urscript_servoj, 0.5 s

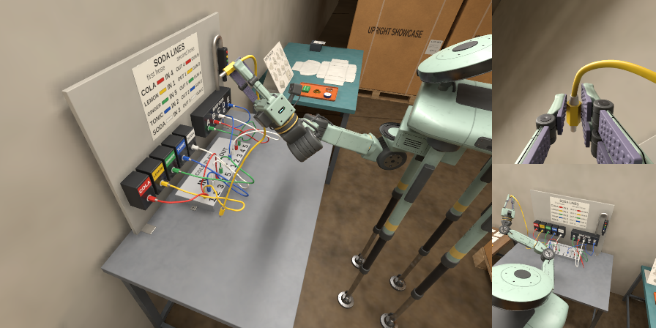R joints -29 109 -69 75 -31 -71 -67, 573 567 687, 62 25 74, 72 -54 -43, 17. Torso joints 617. Base. Camera 249 1035 915, 41 -62 -66, -84 -55 -1
servoj([-0.5102, 1.9066, -1.1976, 1.3026, -0.5336, -1.2451, -1.1654])
rq_move(220)
set_torso([0.617])
set_base([0.000, 0.000, 0.0000])

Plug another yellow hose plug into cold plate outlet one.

servoj([-0.5095, 1.9091, -1.1932, 1.3280, -0.5264, -1.2641, -1.1844])
rq_move(255)
set_base([0.000, 0.000, -0.0001])
